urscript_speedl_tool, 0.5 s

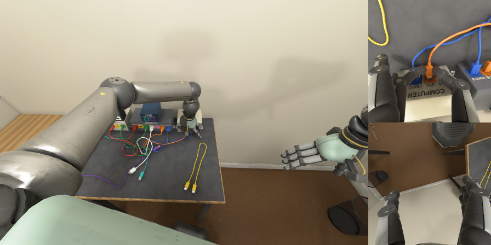R 413 431 194, 0 100 0, -97 0 26, 126, tips 0 -75 145, 23 74 147, 0 74 147, -23 74 147. L 12 648 512, -8 99 15, -98 -11 18, 10, tips 0 14 144, 23 -89 140, 0 -13 146, -23 -78 145. Base. Camera 706, 0 75 67, 100 0 0

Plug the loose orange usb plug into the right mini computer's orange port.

speedl(in_tool([0.001, 0.000, 0.000, 0.00, 0.00, 0.00]), a=5) # right
rq_move(0) # right
set_thumb([0.000, 0.000, 0.000]) # right
set_index([0.000, 0.000, 0.000]) # right
set_middle([0.000, 0.000, 0.000]) # right
set_ring([0.000, 0.000, 0.000]) # right
speedl(in_tool([-0.010, 0.002, 0.000, 0.00, 0.00, 0.00]), a=5) # left
rq_move(255) # left
set_thumb([0.000, 0.004, 0.002]) # left
set_index([0.000, 0.000, 0.000]) # left
set_middle([0.000, -0.004, 0.002]) # left
set_ring([0.000, 0.000, 0.000]) # left
set_base([0.000, 0.000, 0.000])
